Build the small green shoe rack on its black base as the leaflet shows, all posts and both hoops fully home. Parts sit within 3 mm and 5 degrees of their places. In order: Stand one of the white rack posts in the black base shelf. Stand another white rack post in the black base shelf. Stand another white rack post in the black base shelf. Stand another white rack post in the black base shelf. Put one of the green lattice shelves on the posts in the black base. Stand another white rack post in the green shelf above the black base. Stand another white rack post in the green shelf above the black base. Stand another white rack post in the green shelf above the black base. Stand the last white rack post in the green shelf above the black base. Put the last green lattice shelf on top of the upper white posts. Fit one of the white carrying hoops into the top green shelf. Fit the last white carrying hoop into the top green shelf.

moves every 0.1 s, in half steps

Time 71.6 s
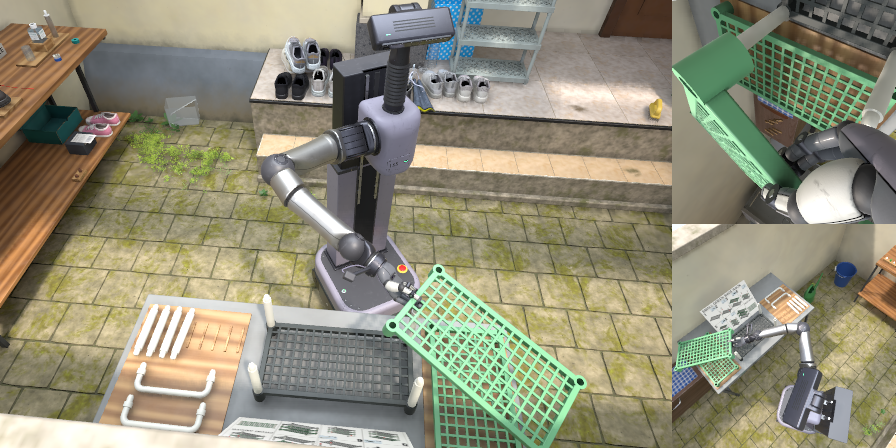C547 R548724398574465443534593486007t513539603i520558605m506559604r492536547e462704483

R357494515490462486500
R366496521486460483500
R375498524485460481500
R388502524486460479500
R404504521484460476500
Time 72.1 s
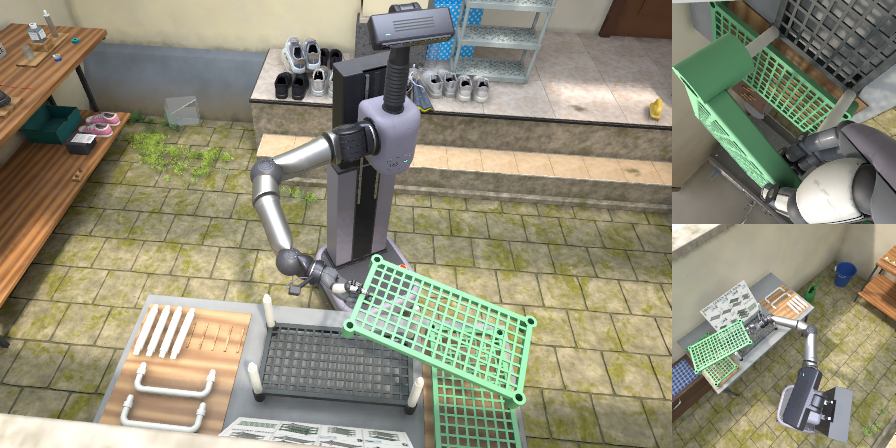C547 R519725403584455470545589492007t514539603i520558605m505559604r492536547e454714492

R430504516485462474500
R455502509482464476500
R478498504487476481500
hold
hold
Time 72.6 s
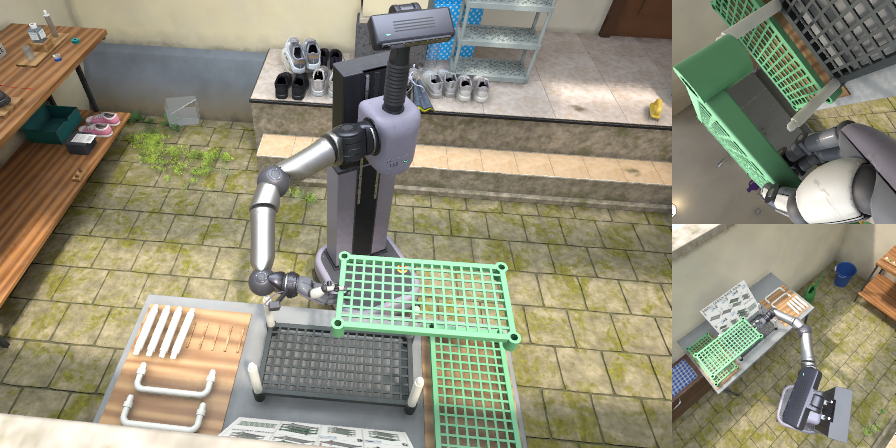C547 R508726405582443493557582496007t514539603i520558605m505559604r492536547e460713484

R503496503
R503496503500500494500
hold
hold
hold
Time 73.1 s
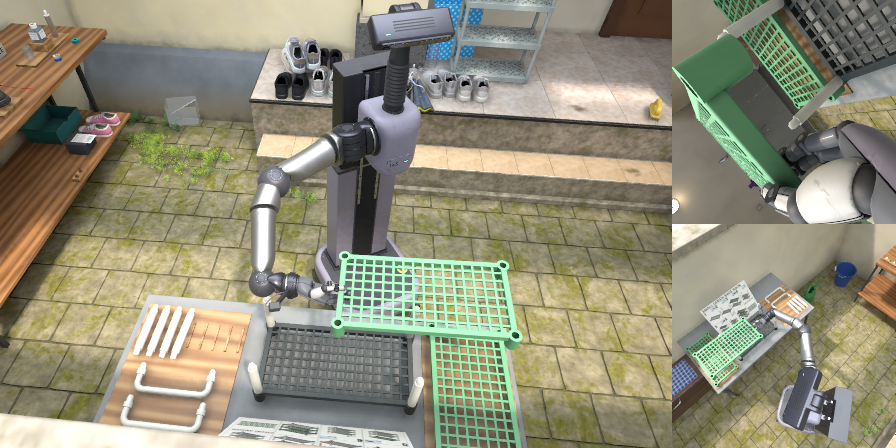C547 R508725405581442494558581496007t514539603i520558605m505559604r492536547e460713484

hold
R501496502499500496500
B500497500
B498487500
B495473500
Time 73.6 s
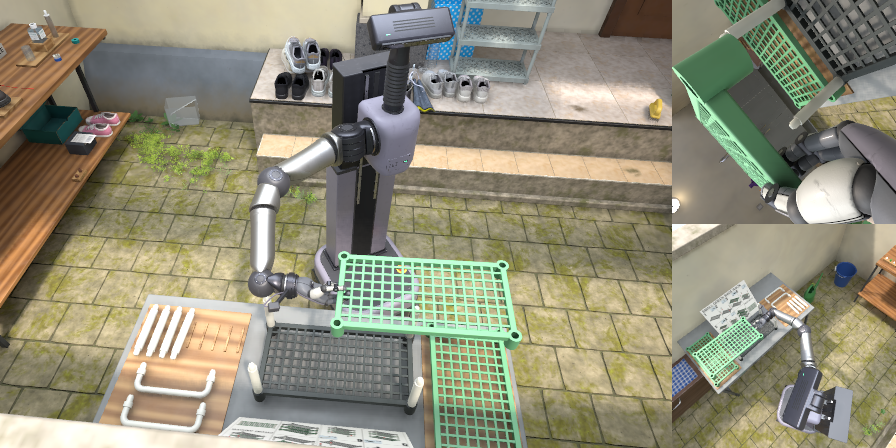C547 R507725405581441494558581496007t514539603i520558605m505559604r492536547e458713483

B492460500
B491449500
B490442500
B489440500
B489441500
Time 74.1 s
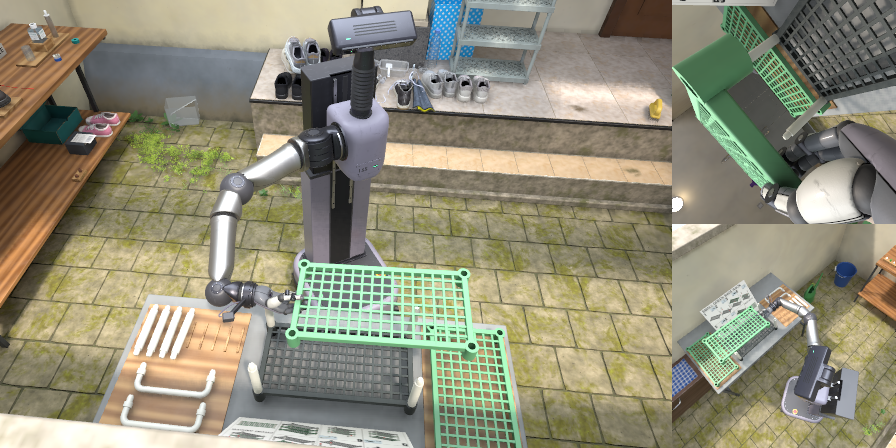C547 R479726398581441494559581496007t514539603i520558605m505559604r492536547e432713476

B490445500
B491453501
B493464501
B496477500
hold
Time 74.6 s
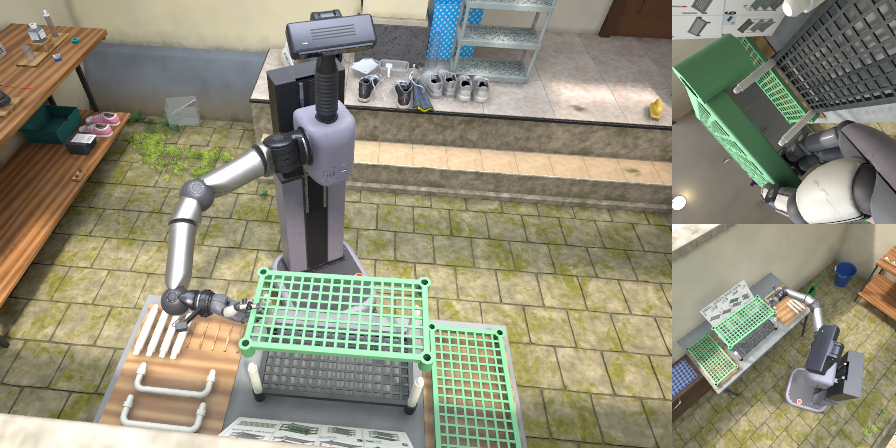C547 R457725392580441494559581496007t514539603i520558605m505559604r492536547e410713471

Rt501520489m500491498
hold
hold
hold
R499498502
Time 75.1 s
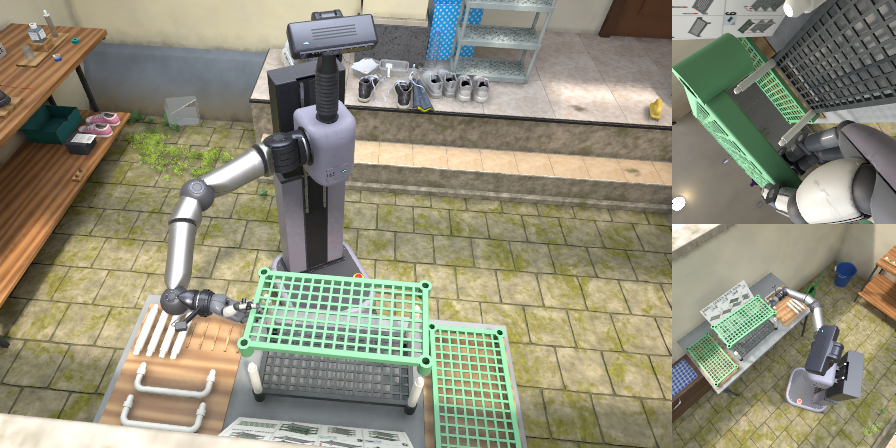C547 R457725392581441494559581496007t513539603i520558605m506559604r492536547e410713470

hold
hold
hold
R501500503
R501516498499496497500
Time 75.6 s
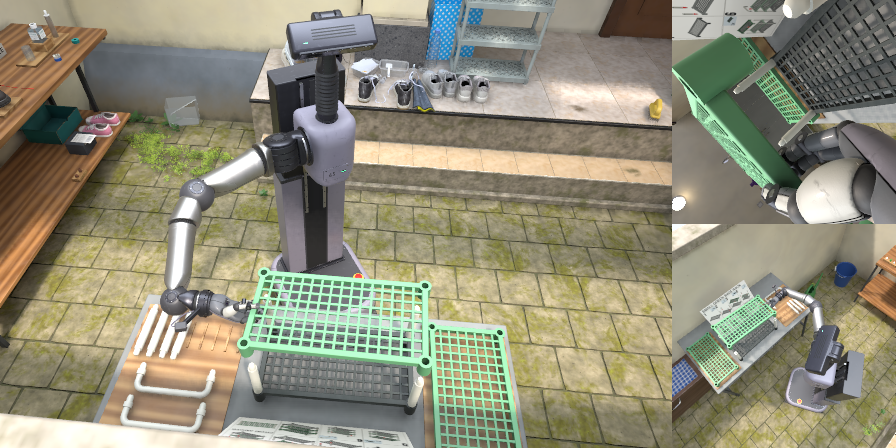C547 R457725392581441494559581496007t513539603i520558605m506559604r492536547e410713470

R501534496499494497500
R502542494497492495500t502521488
R503542497
R502536501
R501530503
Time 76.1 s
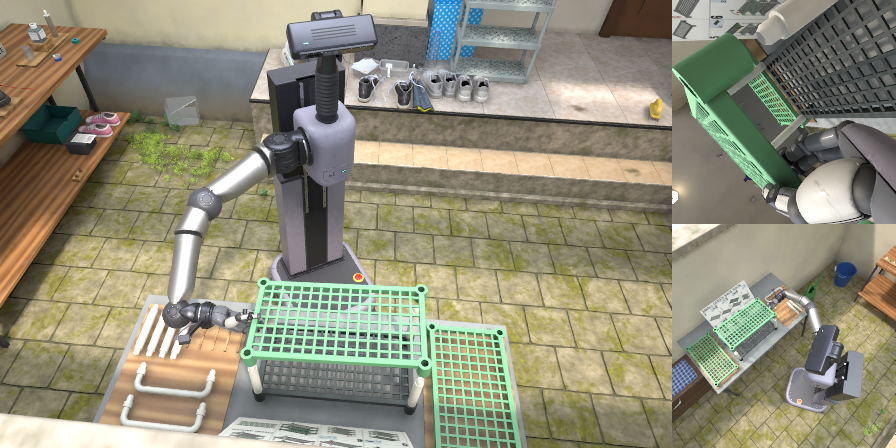C547 R457735391580441498559580498007t513540602i520558605m506560604r492536547e416716465

R501520503
hold
hold
hold
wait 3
R502494507
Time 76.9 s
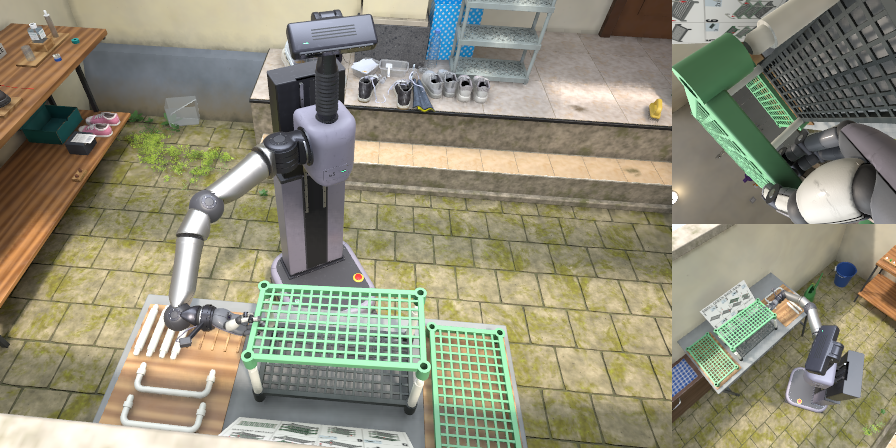C547 R457737391580441498559580498007t513540602i520558605m506560604r492536547e417717464

hold
hold
hold
hold
R502502501500498500500
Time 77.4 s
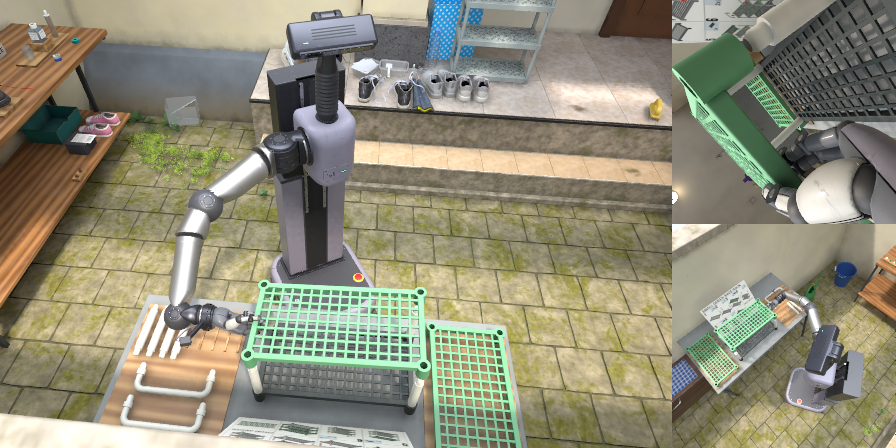C547 R457737391580441498559580498007t513540602i520558605m506560604r492536547e416717464

R504510501499498502500
R504516501
R503516503500500500500
R501516503501500498500
R501514503
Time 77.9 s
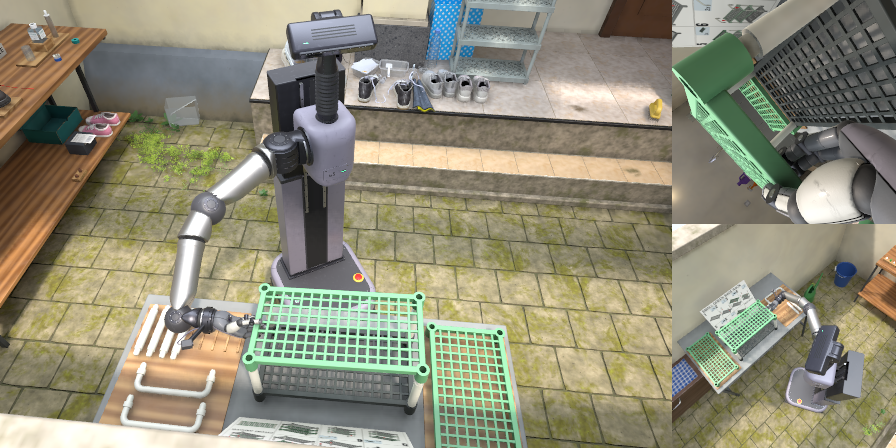C547 R457741391582443498557582499007t513540602i520558605m506560604r492536547e418718463

R501510503
R503504503t503521488i498491498
R503500505501500498500
hold
R501498503500500500500
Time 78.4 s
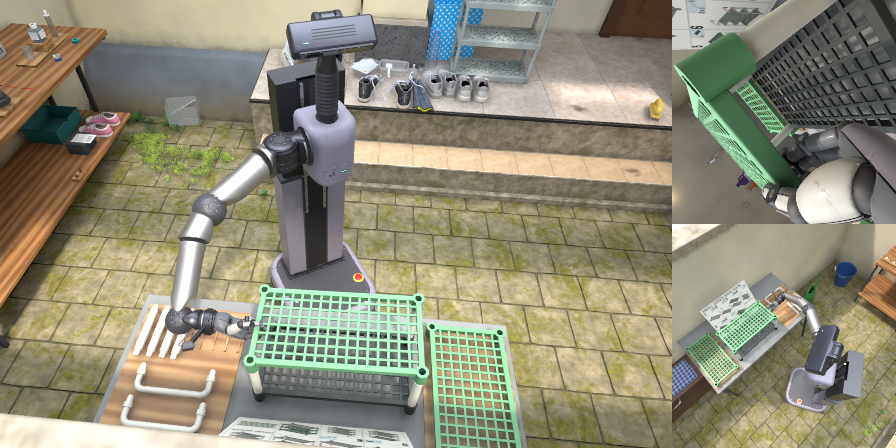C547 R458743391582443498557582499007t513540602i519558605m505560604r492536547e419719463

hold
R503500503500500500500
R503500503499500502500
R503500503499500502500
R503498503499500502500
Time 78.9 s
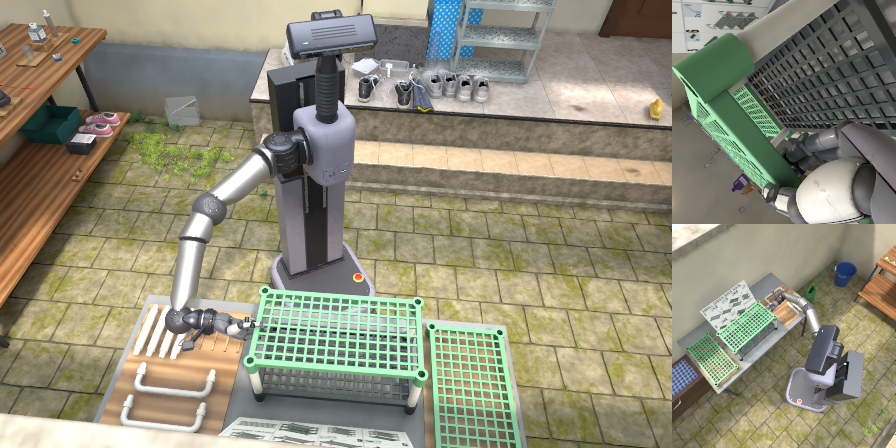C547 R458744391584446498554584499007t513540602i519558605m506560604r492536547e419719463

R505498504
hold
hold
hold
R501500503499500502500t502516491i499493498m500493498
R501502503t501506498i500498500m500498500
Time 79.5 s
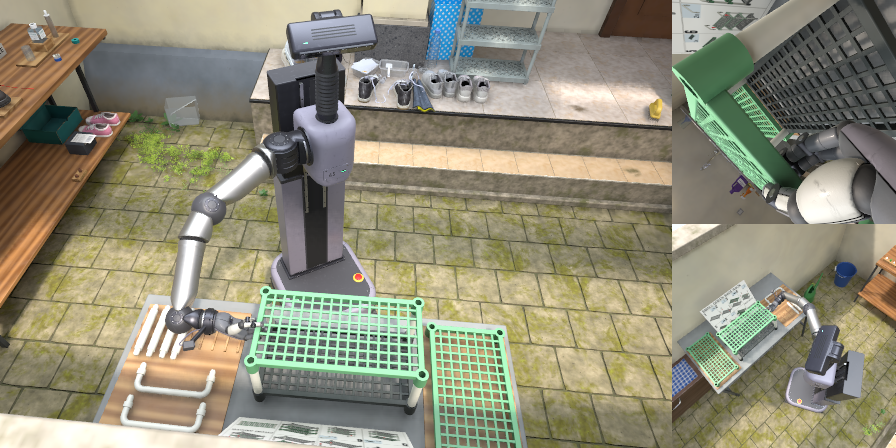C547 R458744391585447498553585499006t513540602i519558605m506559604r492536547e418718463

Rt500499500i500501500m500501500
R501504503t500498500i500502500m500503500
R501504503t500497500i500504500m500504500
R501504503t500497499i500505500m500505500
R501504503t500483500i500506500m500506500r500499504
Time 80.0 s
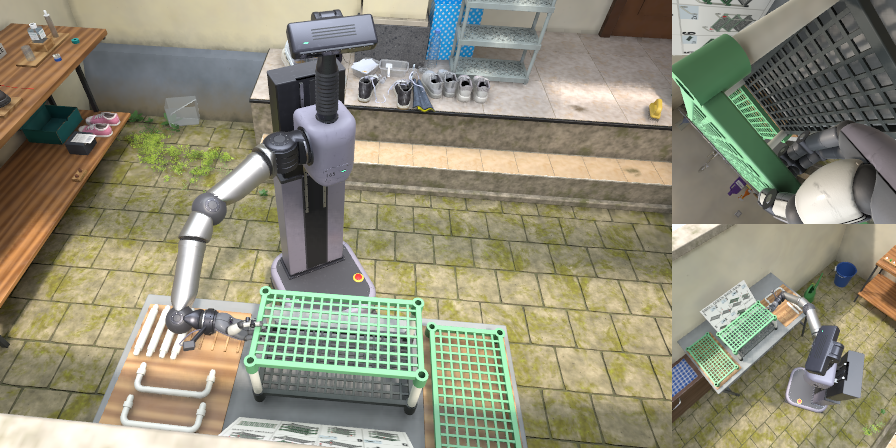C547 R458745391585447498552585499016t513534603i519562605m506563605r492536547e419719463

R501504503t500479500i500503500m500503500r500498505
Rt500481501i500499501m500499501r500498506
Rt499492501i500497501m500496501r500499505
Rt500499501r500500504
hold
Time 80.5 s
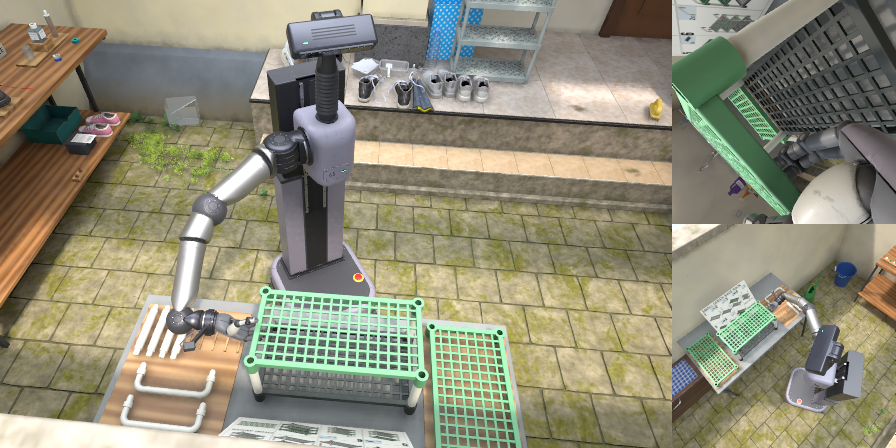C547 R458745391585447498553585499036t513515604i519563606m506563605r492534554e419719462

Rt500502500
R499498502
R493502502500502500500
R484508504500504500500
R478512504500506500500
